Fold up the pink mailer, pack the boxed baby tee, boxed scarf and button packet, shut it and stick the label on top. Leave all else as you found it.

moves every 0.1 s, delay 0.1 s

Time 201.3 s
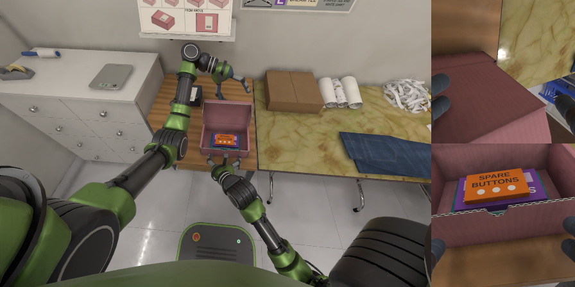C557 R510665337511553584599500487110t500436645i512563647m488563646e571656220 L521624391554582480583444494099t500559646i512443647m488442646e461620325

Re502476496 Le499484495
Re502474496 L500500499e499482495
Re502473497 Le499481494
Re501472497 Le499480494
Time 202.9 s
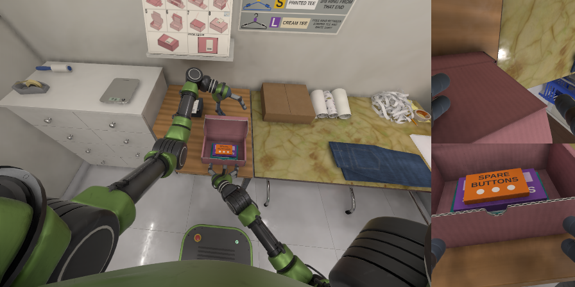C557 R510688337511553584599500487110t500436645i512563647m488563646e573656218 L521647391554582480583444494099t500559646i512443647m488442646e460627320

R500499511 L499505473506501501500
L500508472508500502500
R500499501 L500512473510500502500
L500515473511501503500
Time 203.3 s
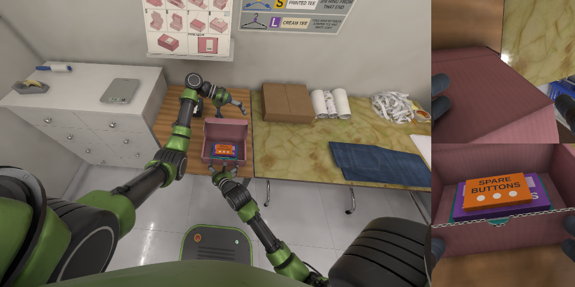C557 R510688340511553584599500487110t500436645i512563647m488563646e570656219 L521649382552584487584447489099t500559646i512443647m488442646e460636310

L499518475512502503500
L499520477513503503500
L500522479514505504500
L501523481516507506500
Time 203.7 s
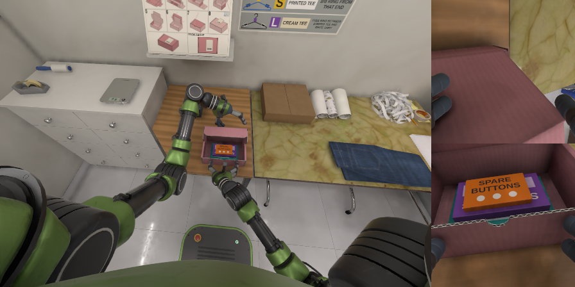C557 R510688340511553584599500487110t500436645i512563647m488563646e570656220 L521656375549587499585452478099t500559646i512443647m488444646e459644301

L501524483517509507500
L500525486518510507500m500498501
L500526489519511506500
L499526492519511506500
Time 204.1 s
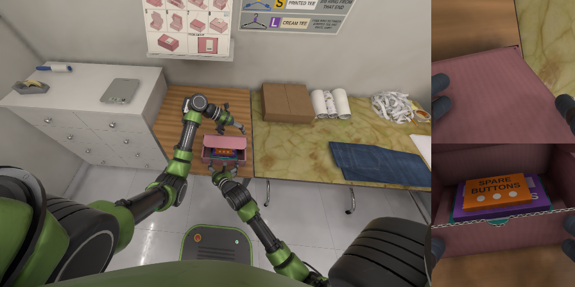C557 R510688340511553584599500487110t500436645i512563647m488563646e570656220 L521662371542590511585464462099t500559646i512443647m488443647e459647295

L499525499516510504500
R500498497 L499523506513509502500m500499500
R500494487499498501500 L499521512510507499500i500501500m500499500
R503488475498496503500 L499518516507506498500t500493500i500505500m500504500
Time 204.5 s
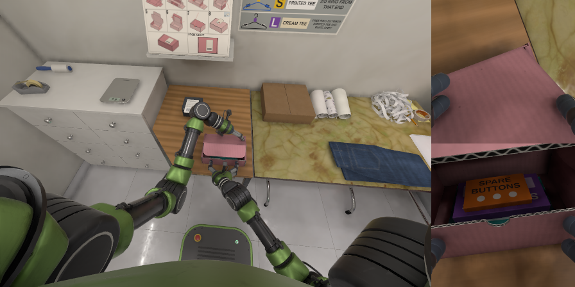C557 R510687339510553584599500488110t500436645i512563647m488563646e571656219 L521671373541588524581477446101t500560646i512443647m488442647e459650290

R514475469496494506500 L500516517504504498500t500487501i500510501m500509501
R527462470495492508500 L500515517502502497500t500483501i500512501m500512501
R536451479495490509500 L500515515498501495500t500490501i500506501m500508500
R537448490496489509500 L499516512495501492500t500498500i500499500m500502500
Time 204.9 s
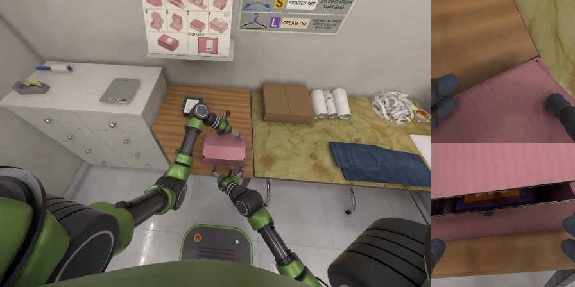C557 R517677330499558581600508495110t500436645i512563647m488563646e573652206 L521676379546585525578475442078t500547646i512453648m488451648e458648293

R532457508497490509500 L498517509492501489500t500504500i500495500m500497500
R525472523497492507500 L498517506491501488500t500506500i500494500m500495500
R516494528498495505500 L498512503493500491500t500501500i500499500m500498500
R509511523 Lt500506499i500495499m500495499
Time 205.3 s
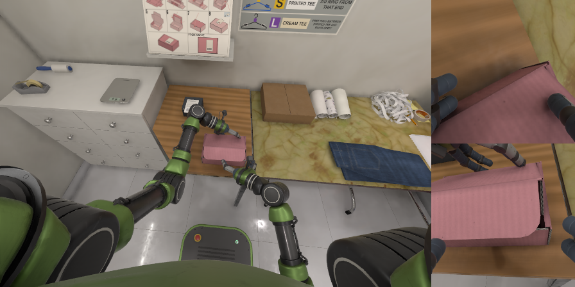C557 R526666335486560578598517505110t500436645i512563647m488563646e559654208 L521680381557581517573460444088t500553646i512448648m488448648e457646298

R504514513 Lt500507499i500494499m500494499
R502509505 L501501498t500507499
Lt500505500
hold
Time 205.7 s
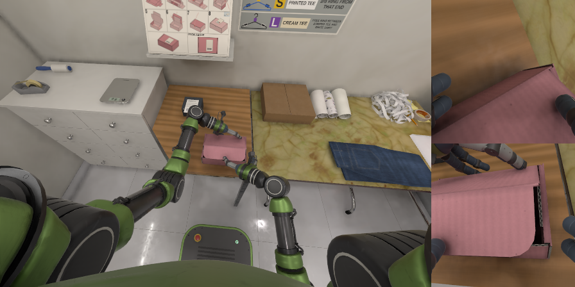C557 R527670338484561578598518506110t500436645i512563647m488563646e558655210 L521681381558580516573459445099t500559645i512443647m488443647e457646298

Lt500501500
hold
Lt500499500
Lt500498500
R499502499500501500500 L501499498501502501500
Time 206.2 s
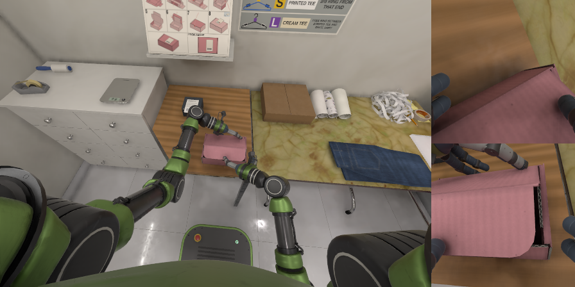C557 R527670338485561578598518506110t500436645i512563647m488563646e558655211 L521681381557580516573459445102t500561645i512443647m488443647e457646298

R497506500500504500500t500501501 L503500497501505501500t500498501
R497511501502505500500 L504500496501506501500t500498501
R498514504505505499500 Lt500497501
R500515507507503499500
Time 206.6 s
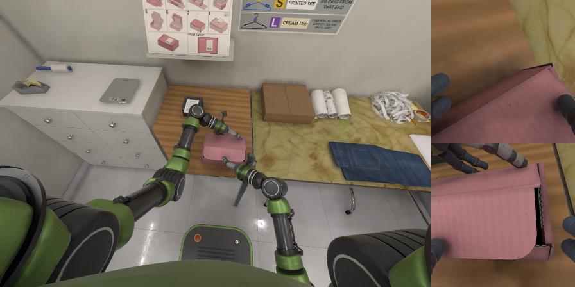C557 R526673339488559580598517502110t500436646i512563647m488563646e560655209 L522681380558581514570460441099t500559646i512443647m488443647e458645299

R501514509508502500500
R502513511509502500500 Lt500499500
R502512513509502500500
R502510514508502500500t500501500
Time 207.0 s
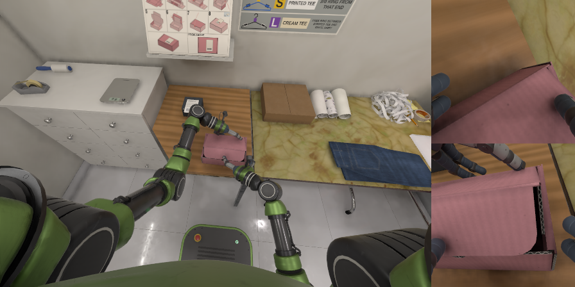C557 R527677342490551585598517502111t500435646i512563647m488563646e560654209 L522681380558581513570460441098t500558646i512443647m488443647e458645299

R502509514506502500500 L500501499
R502506512 Lt500500499
hold
R501502504t500503500
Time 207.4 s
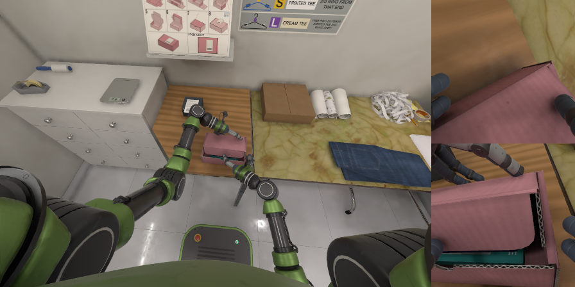C557 R527679346490546588598518502112t500434645i512563647m488563646e559655211 L522681380558581513570460441099t500558645i512443647m488442647e458645299

Rt500504501
Lt500500501
Rt500505501
hold
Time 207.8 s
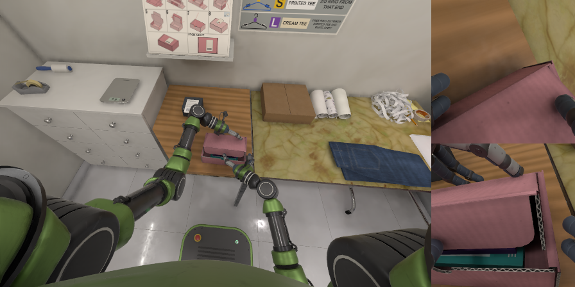C557 R527680347490546588598518502112t500434645i512563647m488563646e559655212 L522681380557581513570460441099t500558646i512443647m488442647e458645299

R500503499t500505501 L500501498501502501500
R499507498t500505501 L500502497502503502500t500501500
R499508497t500505502 L500502497503503502500m500501500
R499507496t500505502 L500502497503502502500
R500505495t500505502 L500502497503502502500
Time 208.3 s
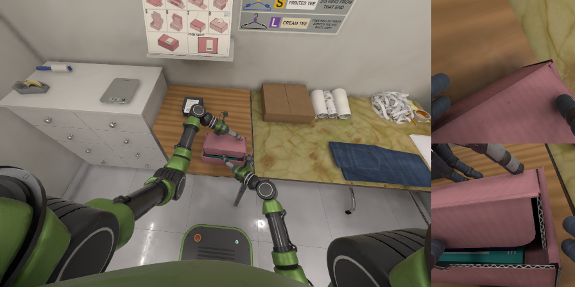C557 R527682346490546588598517502110t500436645i512563647m488563646e560655211 L522682380557581513569462439100t500559646i512443647m488442647e458645299

R500501494500501499500 L500503496503502502500
R500488489496501495500 L501503496504502503500m500499500
R501474485491501490500 L500504496503502503500
R503467491487501487500 L500504497503503503500t500498500
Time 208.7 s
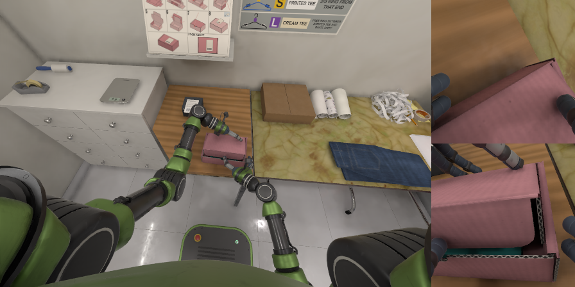C557 R527681343492548587599514501108t500438646i512563647m488563646e561654209 L522682380556582515569465437101t500560645i512443647m488443646e458646298

R507468501485502485500t500501500 L500504497503503503500
R508479514485503484500t500497499 L501503498504502503500t500497500
R507489521487504484500t500496499 L500504498t500497501
R505501519491503489500t500498499 L500504498503501502500t500496501m500501500
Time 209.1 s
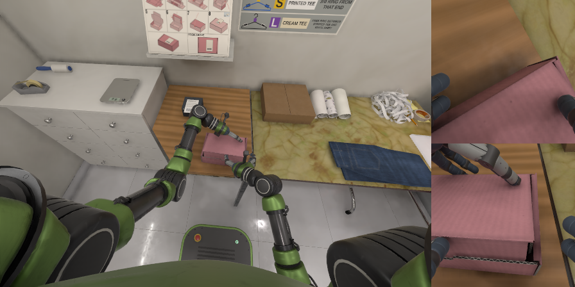C557 R529673344502563578600497500111t500435645i512563647m488563646e560657219 L522682380554582517568468434101t500560645i512443647m488441646e458645299

R503509514 L500504497501501502500
R503516509499504497500t500507502 L500496498
R502518507t500510503 L499487500m500507502
R502516505t500512504 L492477501m500509503
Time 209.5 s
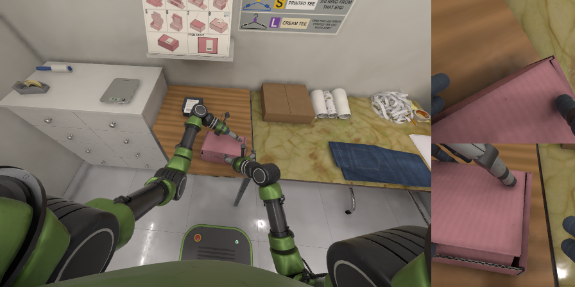C557 R529674346505567574600491501118t500428643i512563647m488563646e559658223 L522682380554582516567470432102t500558645i512443647m488436645e459645300

R501513503t500511503 L482471502t500501500m500512503
R500511501 L468469502m500512502
R500509501t500506502 L457470501t500502500m500514502
R500507501500502500500t500503501 L449471501m500513502
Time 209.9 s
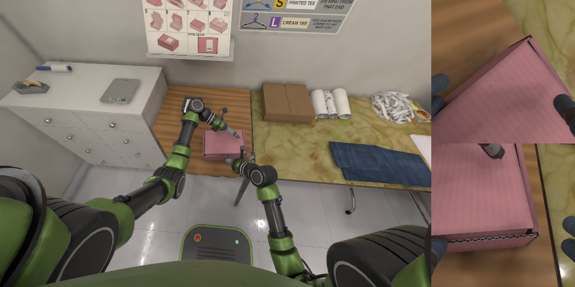C557 R530679347508567574599489498106t500439646i512563647m488563646e560658222 L515673381553583517567470432100t500558646i512443647m488439646e456645300

Rt500501501 L449474501m500510501
Rt500496499 L463481501m500501500
Rt500495499 Lm500495499
Lm500493499
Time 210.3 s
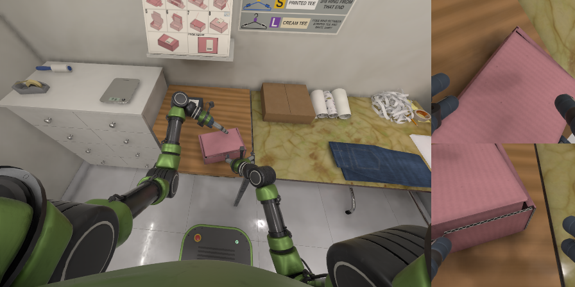C557 R530681347509567574599489497106t500440647i512563647m488563646e560658223 L500665382553583517568470433096t500559646i512442647m488450648e451645300

Rt500497499 Lm500494499
hold
hold
R500489499
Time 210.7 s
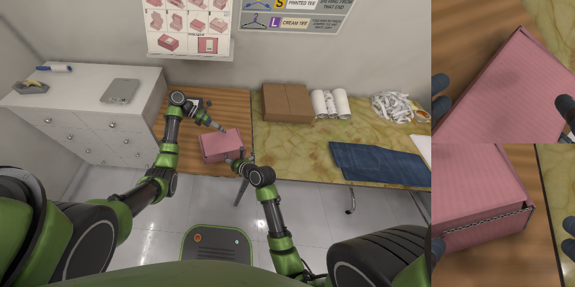C557 R530681347509567574599489497110t500436646i512563647m488563646e560658222 L500665382553583517568470433099t500559646i512442647m488443647e451645301

R500480499
R500471499
R500472501500499500500
R500478509500493500500
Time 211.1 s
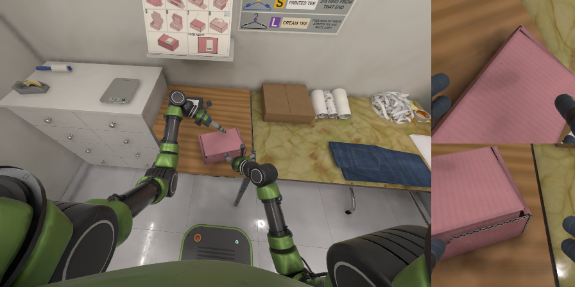C557 R530673347509567574599489497110t500436645i512563647m488563646e560658224 L500665382553583517568470433099t500559646i512442647m488443647e451645301

R501487519500486500500
R502493527500480500500
R503496530500478500500
R503498528500478500500
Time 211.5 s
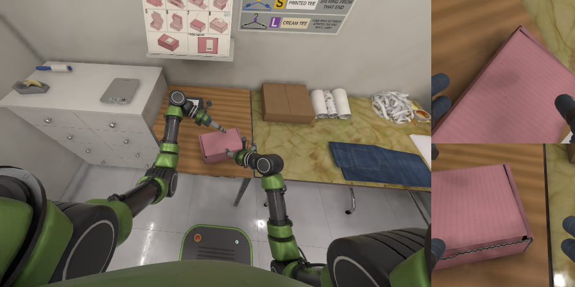C557 R530670354498567574599489513110t500436645i512563647m488563646e557659231 L500665382553583517568470433099t500559646i512442647m488443647e451645301

R502502525500479500500
R502508517500485500500
R501515510
R500519504
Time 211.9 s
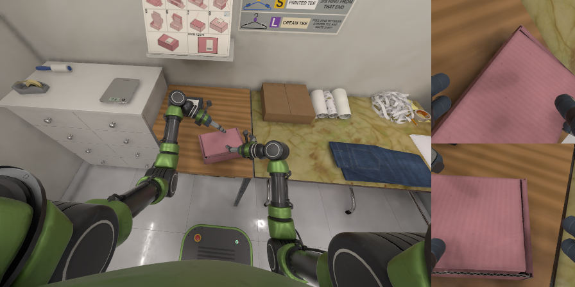C557 R530672362481567572593489535110t500436645i512563647m488563646e556660245 L500665382553583517568470433099t500559646i512442647m488443647e451645300

R500519501
R500516499
R500513499
R500511499
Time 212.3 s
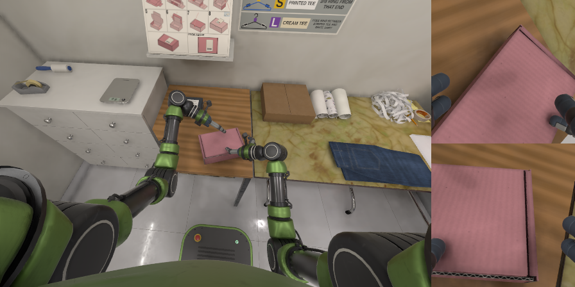C557 R530678362480567572593490535110t500436645i512563647m488563646e556660244 L500665382553583517568470433099t500559646i512442647m488443647e451645300

R500509499
R500507499
hold
hold
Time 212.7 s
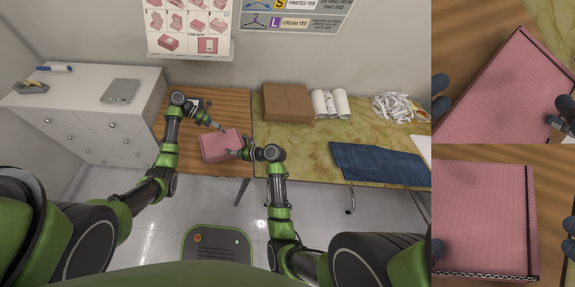C557 R530680363480566572593491535110t500436645i512563647m488563646e556660244 L500665382553583517568470433099t500559646i512442647m488443647e451645301

hold
R500498499 L483491505503493502500
R500490499 L467483510506486504500
R499478499 L453477514508480506500
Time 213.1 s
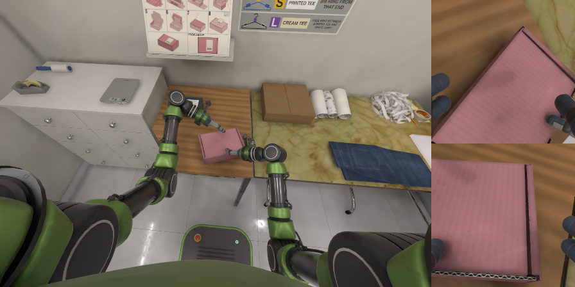C557 R530680362480567572593491535111t500435645i512563647m488563646e556660244 L497664383552583520571472435099t500559646i512442647m488443647e450645300

R498468500501500497500t500505500i500496500m500495500 L450475514508478506500
R491471506503497492500t500512500i500488500m500487500 L450475514508478506500
R483480512505494486500t500512500 L451475515508478506500
R476488518507492480500t500512500i500488500m500488500 L450476516509478506500
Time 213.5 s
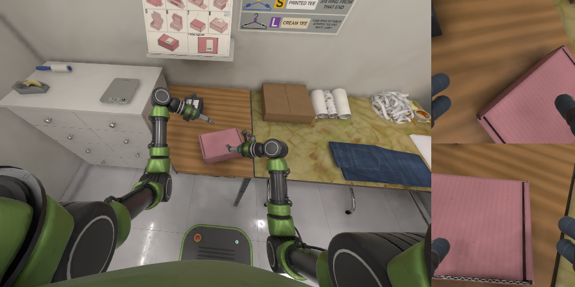C557 R528670364483566573591483537092t500445645i512554647m488553646e556659249 L478655389536583541588484455099t500559646i512442647m488443647e445648296

R474491520507492478500t500512500i500488500m500487500 L450476516509478506500
R473492520507492478500t500512500i500488500m500488500 L450476515509478506500
R474492519507491478500t500512500i500488500m500488500 L451475515508478506500
R474492519508491478500t500512500i500488500m500488500 L451476515508477506500
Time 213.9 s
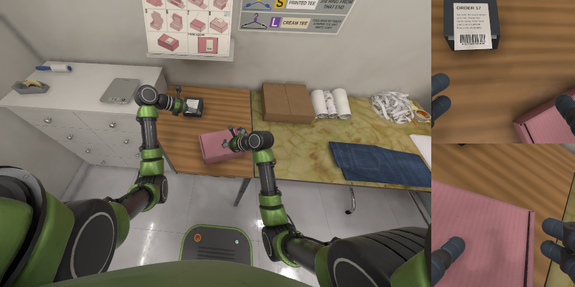C557 R521668370492564577582460542068t500457645i512543647m488541646e554659255 L463648394521581555596492475099t500559646i512442647m488443647e442648294

R474492519508491478500t500512500i500488500m500488500 L454477515508479506500
R474492519507491478500t500511500i500488500m500489500 L467483510506485505500
R474492519507491478500t500508498i500494499m500494499 L483490505504492503500
R474493519507491478500t500502500i500497500m500498500
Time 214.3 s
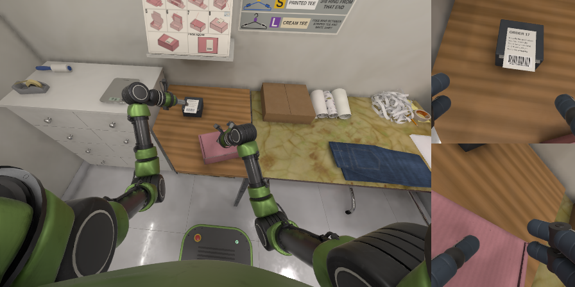C557 R512666377499558581563437545042t500470646i512529647m488528646e549657263 L449641399503577564600499496099t500559646i512442647m488443646e440648295

R474493519507491478500t500506499i500495499m500495499
R474492519507492478500t500515496i500488497m500488497
R474492519507492478500t500503500i500497500m500497500
R474492519508491478500t500496501i500502501m500503501
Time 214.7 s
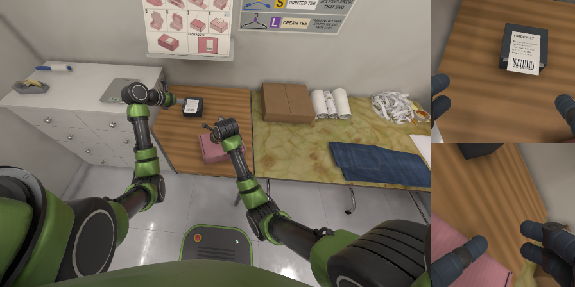C557 R502663385505550587537418544022t500482643i512521645m488520645e541653272 L448641399502576565600500498099t500559646i512442647m488443647e440648294

R474493519508491478500
R475493519507491478500m500504501
R476493518507492479500
R483494512505494485500
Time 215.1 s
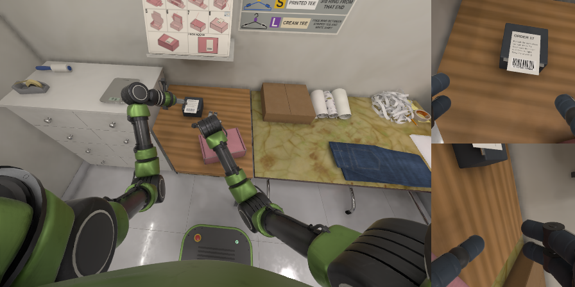C557 R494661392508540591510409539035t500473645i512526647m488526646e534649277 L448641399502576565600500498099t500559646i512442647m488443646e440648294

hold
R498498501
hold
L501499499
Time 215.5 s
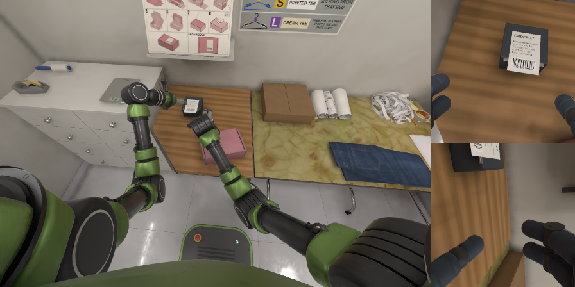C557 R491660394508537592503407537036t500473645i512526647m488526646e532648279 L448641399502576565600500497099t500559646i512442647m488443647e440648294

hold
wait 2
R502499499
L502498499
hold
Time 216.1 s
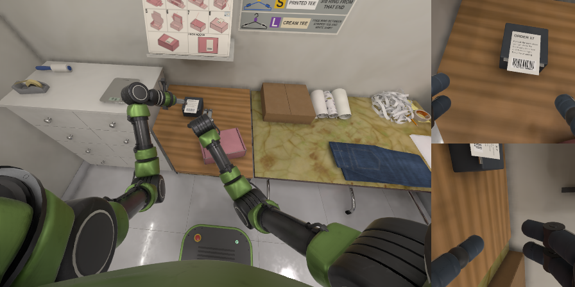C557 R491660394508537592503407537036t500473645i512526647m488526646e532648279 L448641399502576564600500497099t500559646i512442647m488443647e440648294

hold
hold
B500501500
B502508500
B506522500
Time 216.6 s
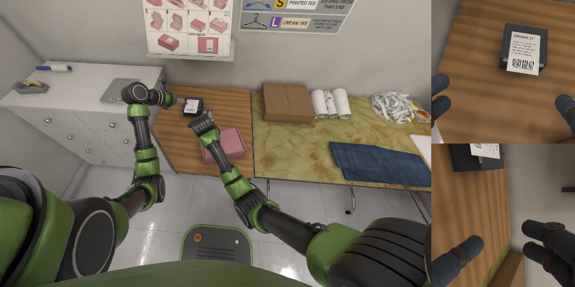C557 R491660394508537592503407537036t500473645i512526647m488526646e532648279 L448641399502576565600500497099t500559646i512442647m488443647e440648294

B510536500
B512547500
B513552500
L498500499 B513551500
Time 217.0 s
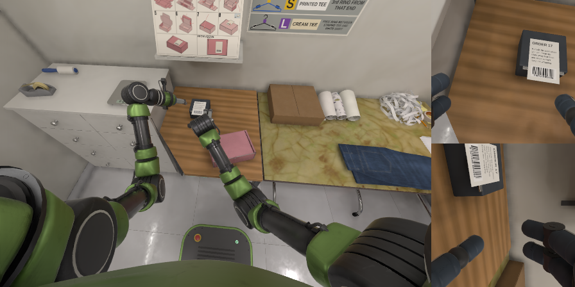C557 R491660394508538592503407537036t500473645i512526647m488526646e532648279 L448641400502576564600500498099t500559646i512442647m488443646e440648294

B512543500
R504498497 B508530500
B504514500
hold
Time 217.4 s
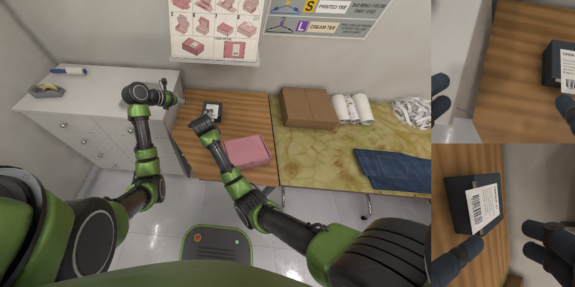C557 R493660393508538592502407537036t500473645i512526647m488526646e534648277 L450641399502577564600500497099t500559646i512442647m488443647e443648293

hold
hold
hold
hold
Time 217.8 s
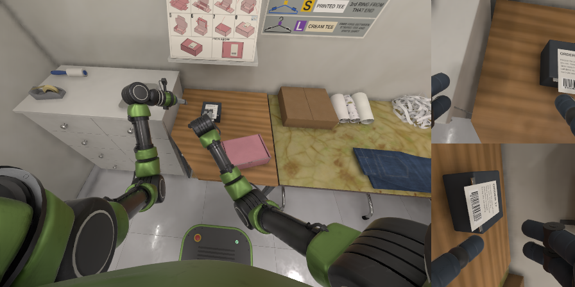C557 R491660394508537592503407537036t500473645i512526647m488526646e531648279 L448640400501576565600500497099t500559646i512442647m488443646e439648295

hold
hold
hold
hold
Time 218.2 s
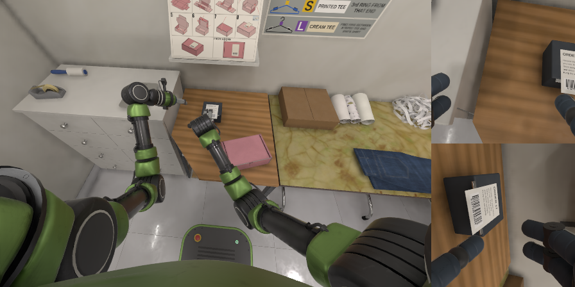C557 R491660394508537592503407537036t500473645i512526647m488526646e532648279 L448641399502576565600500497099t500559646i512442647m488443647e440648294

hold
hold
R502513503
R504525506
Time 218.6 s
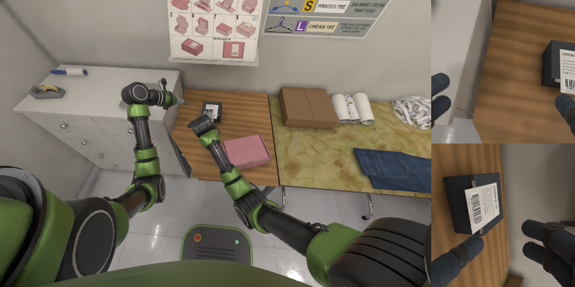C557 R491660394508537592503407537036t500473645i512526647m488526646e532648279 L448641399502576564600500497099t500559646i512442647m488443646e440648294

R505525506
hold
R502504500
hold
